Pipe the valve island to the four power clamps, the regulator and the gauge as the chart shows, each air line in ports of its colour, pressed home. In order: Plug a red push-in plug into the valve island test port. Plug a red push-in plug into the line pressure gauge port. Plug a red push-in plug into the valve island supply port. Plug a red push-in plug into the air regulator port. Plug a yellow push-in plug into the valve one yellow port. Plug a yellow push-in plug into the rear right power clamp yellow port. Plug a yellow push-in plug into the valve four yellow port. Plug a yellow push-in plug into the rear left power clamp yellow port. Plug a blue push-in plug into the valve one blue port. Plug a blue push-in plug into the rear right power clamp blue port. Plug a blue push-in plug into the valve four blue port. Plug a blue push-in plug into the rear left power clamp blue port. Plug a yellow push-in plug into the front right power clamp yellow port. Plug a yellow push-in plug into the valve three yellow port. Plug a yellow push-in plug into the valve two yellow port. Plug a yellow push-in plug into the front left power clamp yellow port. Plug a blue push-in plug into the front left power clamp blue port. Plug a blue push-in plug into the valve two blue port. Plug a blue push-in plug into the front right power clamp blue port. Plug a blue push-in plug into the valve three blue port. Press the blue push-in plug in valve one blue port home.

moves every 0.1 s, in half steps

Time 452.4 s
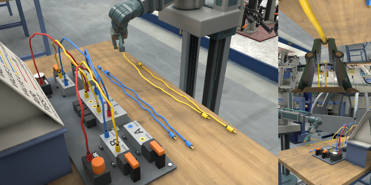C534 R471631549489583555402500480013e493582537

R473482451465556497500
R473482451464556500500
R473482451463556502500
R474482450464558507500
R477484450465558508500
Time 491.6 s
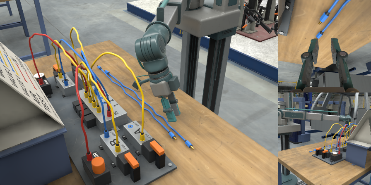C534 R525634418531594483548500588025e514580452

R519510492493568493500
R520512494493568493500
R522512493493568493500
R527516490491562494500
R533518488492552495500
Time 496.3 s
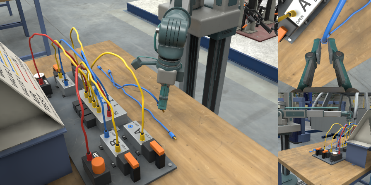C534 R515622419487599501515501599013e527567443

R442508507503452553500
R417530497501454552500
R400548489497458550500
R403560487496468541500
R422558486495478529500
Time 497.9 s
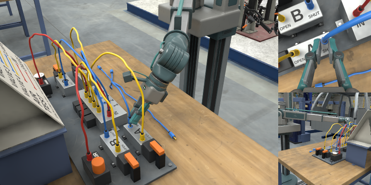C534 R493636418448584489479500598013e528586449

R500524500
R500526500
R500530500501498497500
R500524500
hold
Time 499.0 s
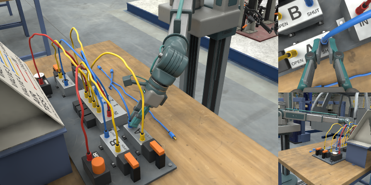C534 R493639418448585488478500598013e527589449

hold
R502496499
hold
hold
R503496501500500500510
R503496501500500500506
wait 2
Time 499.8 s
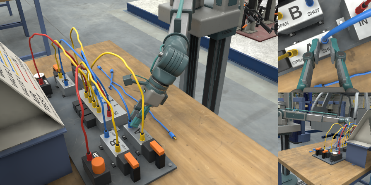C534 R493639418448585488478500598020e528588449

hold
hold
R509494503
R529484508501500494500
R550472511503500486500
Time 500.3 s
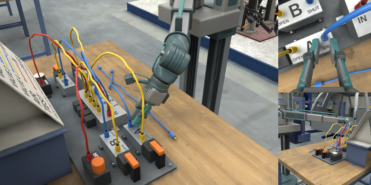C534 R496637418450586489478500598019e529588449

R564464513508500471500
R566464514510500457505
R559466514512500445500
R554470513513500436500
R550472511516500432500
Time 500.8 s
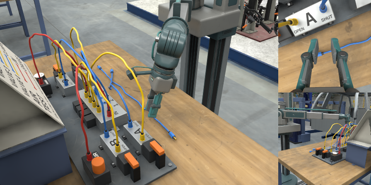C534 R508631421480598495478500598025e526576449

R540472524517494434500
R521474553516482440500
R493476588514468452500
R463482622510454467500
R441488641505446482500
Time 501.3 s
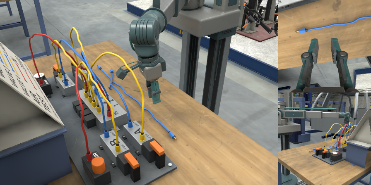C534 R510626433512599505464500593025e510570454

R431490650503442491500
R426492653504440495500
R424492655503438498500
R424496655503438498500
R424498655503438498500
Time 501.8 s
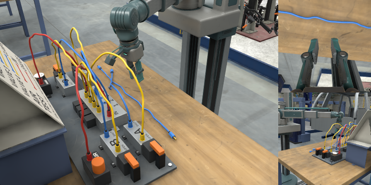C534 R493625467513598513426501568025e498569480

R424504655505438497500
R426512653506436498500
R425522652506436498500
R426532651504436499500
R427540648504438499500
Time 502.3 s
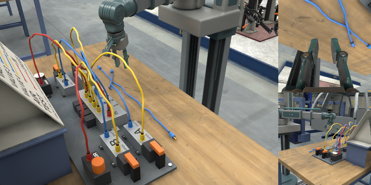C534 R479627495508598519406501534025e488572505

R429548647506438501500
R431550640506442501500
R436550632506450501500
R450540602504462502500
R469526563
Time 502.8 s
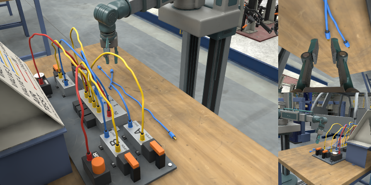C534 R465638524499597524400501495025e482581528

hold
hold
hold
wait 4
R499500498
hold
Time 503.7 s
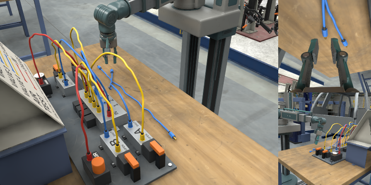C534 R464638526498597524400500492025e482582531

hold
hold
R499508503512498500497
R501516504524498501500
R499524506537496502500
R500526507543496503500
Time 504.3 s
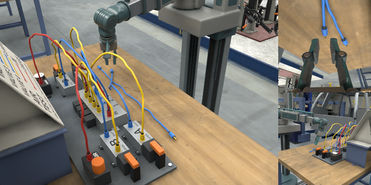C534 R464640526497594534400500491021e482585526

R498530508548496504500
R499534510552494507500
R499540510555494507500
R502542511554494506500
R502542506547496505500
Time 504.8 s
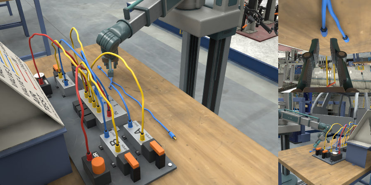C534 R464648528492576564401500487022e483600512

R501538502535498503500
R500528500521500503500
R500518500511500502478
hold
hold
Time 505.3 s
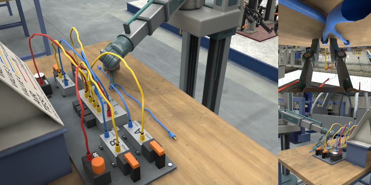C534 R464653529490564576401500487016e484610506

hold
hold
hold
hold
hold
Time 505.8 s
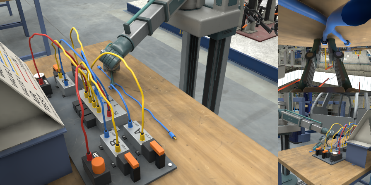C534 R464653529490564576401500487013e484611505

R499476491489500498500
R500448481479500497500
R501414461466502496500
R506400439458506494500
R512402416452516496500
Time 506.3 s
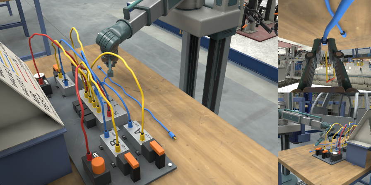C534 R465640522493578563401500488013e483596507

R519416397450528497500
R527434387450536499500
R532448384451542501500
R535460384450544504500
R536466386448544505500
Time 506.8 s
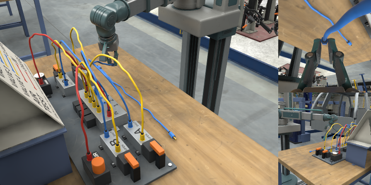C534 R470628499504594533401499514013e481575502

R537468388449544509500
R535470389448544512500
R532474391450542516500
R527480394450540518500
R514490400448536522500
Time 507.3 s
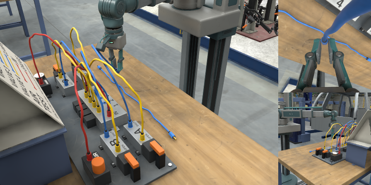C534 R476622477499600498409500542013e489567500

R504502407445532526500
R488516415446528530500
R473528422445522533500
R463536429445518536500
R457542435447516537500
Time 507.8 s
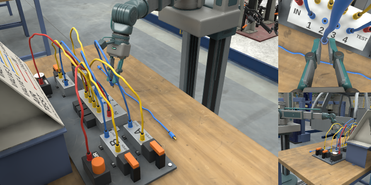C534 R473626461475590464418500557013e498574503

R461546444456512531500
R468548454466508525500
R479538471479504516500
hold
hold
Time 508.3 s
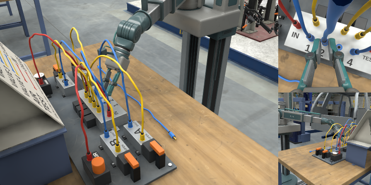C534 R467633453461577449421500561013e501587504

hold
hold
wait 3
R499506498
R499512498
R499518498
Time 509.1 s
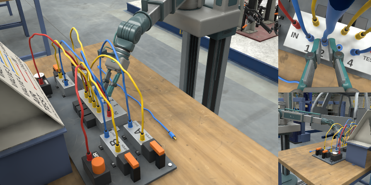C534 R467634453461577449421500561013e501588504

R499520498
R500522500
R500524500
R500526500
R499530498
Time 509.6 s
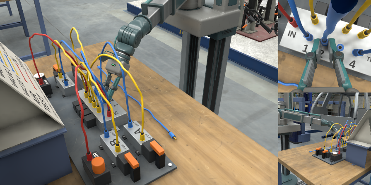C534 R467638453461576449421500561013e501591504

R499524498
hold
R499508498
R499500498
R499498498
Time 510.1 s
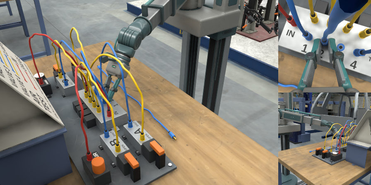C534 R467639453461576449421500561013e501593504

hold
hold
hold
R500498500
R500498500500502500510
R500498500500502500506
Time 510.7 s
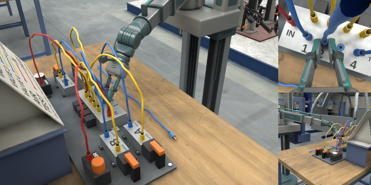C534 R467639453461577450421500561014e501592504

hold
hold
R507494510502500499500
R519484526503500498500
R532472541512498490500
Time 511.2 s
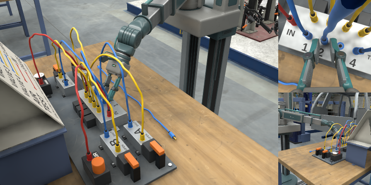C534 R468638455461578450421500562020e502591505

R540466550524498482500
R540464550536500472505
R538470547546500465500
R534472542550500460500
R531474540554500458500
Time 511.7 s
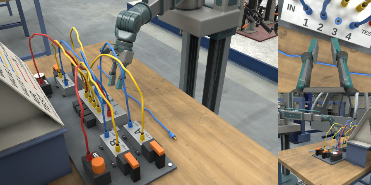C534 R476632464477593470421500561025e500578503

R529476541555498457500
R526476543557496456500
R513476556553486461500
R493478576547470469500
R473482594538454478500
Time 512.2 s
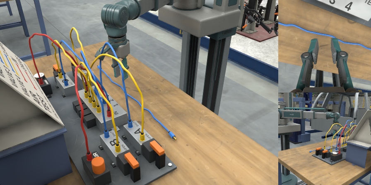C534 R480627475504600506417500556025e490571493

R458486608529442486500
R449490612522436490500
R446492614520434494500
R444496613519434497500
R446502611518432498500
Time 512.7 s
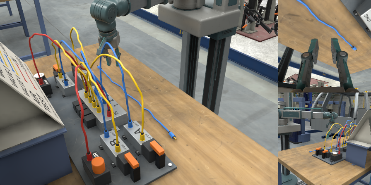C534 R470625497504597525401500516025e482571503

R446512611519432500500
R448522610518432502500
R448534608519432504500
R452548605518432505500
R454556602516436506500
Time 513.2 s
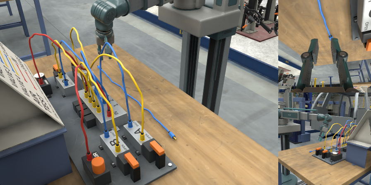C534 R459630519489593535405500469025e481577519

R456562598514444507500
R463550579509458506500
R477532549
R490514521502488503500
hold
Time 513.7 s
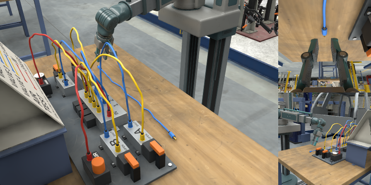C534 R453638533476590536417500445025e483585531

hold
R500500500500500500500
R498502501501500502497
R496510505512502507500
R493520512524502515500
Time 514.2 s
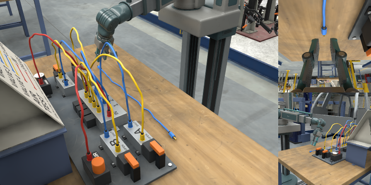C534 R453639534474589537417500444022e484586531

R489532517537504524500
R487538520546504530500
R485544521551506534500
R485546521552506533500
R489548517545504528500
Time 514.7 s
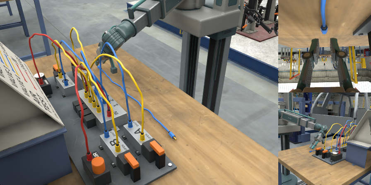C534 R450647538461567563416500446022e487603521

R493546512533502521500
R498534504
R499522503509500506478
hold
hold
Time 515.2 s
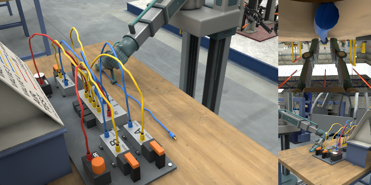C534 R449653539455553572415500447021e488616518

hold
hold
hold
hold
hold
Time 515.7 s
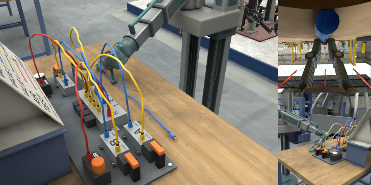C534 R449653539455553572415500447013e488616518

R498470494494500494500
R497440485486502490500
R495408474473504484500
R494396468464510481500
R495406463457520478500
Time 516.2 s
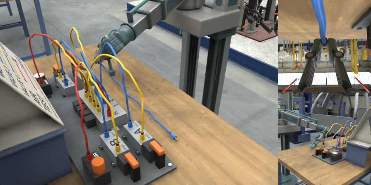C534 R449642536461565566414500449013e485600518

R499424462453530476500
R502446463453538478500
R504462466452544481500
R505470468451546484500
R506474470451546487500
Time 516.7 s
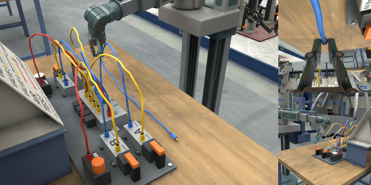C534 R449631529484586549405500470013e473579521

R508476468449546491500
R508476468448546493500
R511478469448548498500
R511478469448548501500
R514480470448548505500
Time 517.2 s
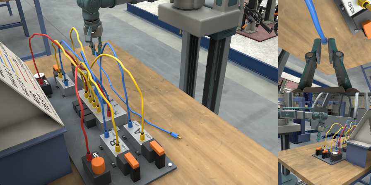C534 R451625522500599514400500506013e468570531

R514480470449546507500
R511482466450546511500
R508486461449546514500
R498496453452546517500
R485510443452544522500
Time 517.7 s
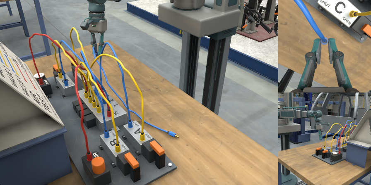C534 R453622515492598480407500538013e476568543

R464530426453542523500
R449548414457538526500
R445556419465530523500
R453558435476520518500
R470542462486512511500
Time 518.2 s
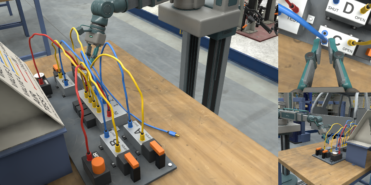C534 R444631500470586459420500560013e479580540

hold
R496508493497502502500
hold
hold
hold
R502506499500498500500
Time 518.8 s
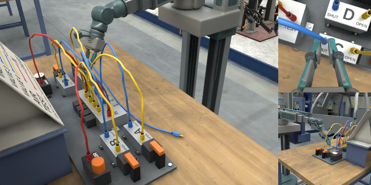C534 R442634497467584457421500562013e479584539

R502512499502498499500
R502518499
R500520500
R500522500
R500524500
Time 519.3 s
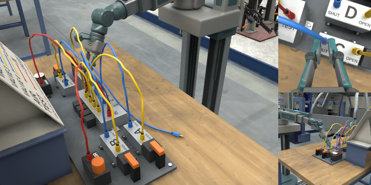C534 R442637497468585458421500561013e479586539

R500526500
R500530500
R500524500
hold
R500506500
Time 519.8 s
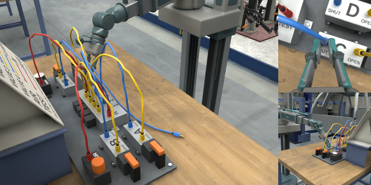C534 R443640497467584457421500561013e479589539

R500498500
hold
hold
hold
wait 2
R500496500
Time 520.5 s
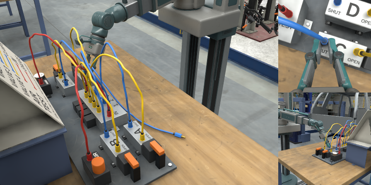C534 R442639497468585458421500561013e478589539

hold
R501496502
hold
hold
R501496502498500501510
R501496502500500500506
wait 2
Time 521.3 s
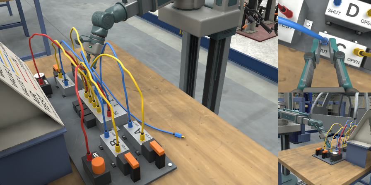C534 R443639497468585458421500561020e478588539

hold
hold
R507496507
R518484524503500498500
R531472540512500492500
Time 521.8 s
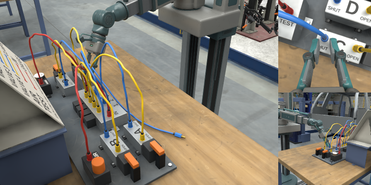C534 R444638499468585459421500561019e479587540

R538464551522500483500
R541466552535500473505
R536468548545500466500
R534472545551500462500
R532472541554500458500
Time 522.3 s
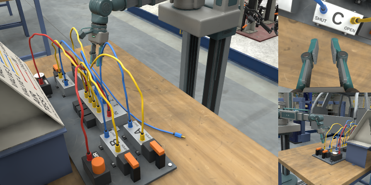C534 R452631509486598483421500561024e478576538

R538472525554504458500
R549474502549514458500
R566476462541528464500
R581482419529542471500
R591486386520552480500
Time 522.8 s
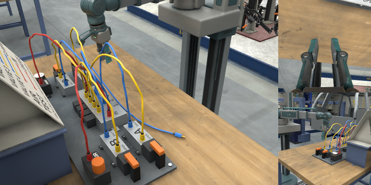C534 R464626504512599510431500573025e473571520

R596490368513558484500
R599490362508562487500
R597492360506562487500
R599494359506564487500
R599498359505564485500
